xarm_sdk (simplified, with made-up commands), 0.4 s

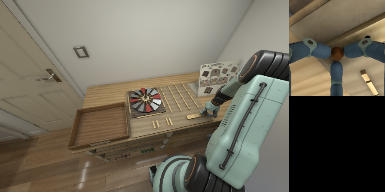R 329 -378 865, 0 -1 -100, 86 50 0, 21, tips 0 -17 133, 17 10 133, -17 9 133. Base. Head -12 50. Camera 44 194 1561, 63 -13 -77, -21 -98 0
arm.set_servo_cartesian([329.2, -377.8, 864.5, -179.8, 0.4, 120.2])
arm.set_gripper_position(125)
arm.move_thumb(0.0, -17.4, 132.6)
arm.move_index(16.5, 9.6, 132.7)
arm.move_middle(-16.7, 9.1, 132.7)
base.move(0.0, 0.0, 0.0)
head.move(-12.0, 50.0)

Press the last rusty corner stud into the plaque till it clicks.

arm.set_servo_cartesian([329.2, -377.8, 864.6, -179.8, 0.4, 120.2])
arm.set_gripper_position(45)
arm.move_thumb(0.0, -11.4, 132.8)
arm.move_index(9.4, 5.9, 132.8)
arm.move_middle(-8.9, 5.1, 132.9)
base.move(-0.1, -0.1, 0.0)
